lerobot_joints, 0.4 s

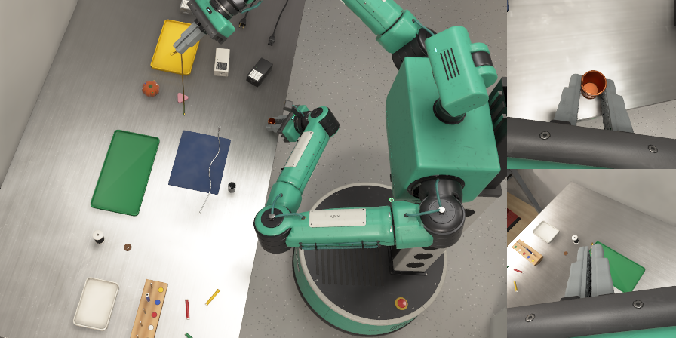R joints 119 30 -81 84 -91 65 28, 707 -64 521, 69 44 -58, 54 -84 0, 3. L joints 74 2 -102 114 -156 84 90, 448 -175 16, 63 -36 -69, -49 -87 0, 22. Torso joints 598. Camera 615 834 1686, -6 -45 -89, -100 -1 7
{"right_j1.pos": 118.8, "right_j2.pos": 30.4, "right_j3.pos": -81.3, "right_j4.pos": 83.9, "right_j5.pos": -91.1, "right_j6.pos": 65.3, "right_j7.pos": 27.9, "right_grip.pos": 2, "left_j1.pos": 74.3, "left_j2.pos": 1.5, "left_j3.pos": -101.9, "left_j4.pos": 114.5, "left_j5.pos": -155.9, "left_j6.pos": 84.0, "left_j7.pos": 90.2, "left_grip.pos": 20, "t1.pos": 597.6}

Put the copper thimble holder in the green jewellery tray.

{"right_j1.pos": 118.8, "right_j2.pos": 30.5, "right_j3.pos": -81.3, "right_j4.pos": 83.9, "right_j5.pos": -91.1, "right_j6.pos": 65.3, "right_j7.pos": 27.9, "right_grip.pos": 5, "left_j1.pos": 76.7, "left_j2.pos": 1.5, "left_j3.pos": -98.2, "left_j4.pos": 116.4, "left_j5.pos": -151.9, "left_j6.pos": 86.5, "left_j7.pos": 88.8, "left_grip.pos": 14, "t1.pos": 597.6}
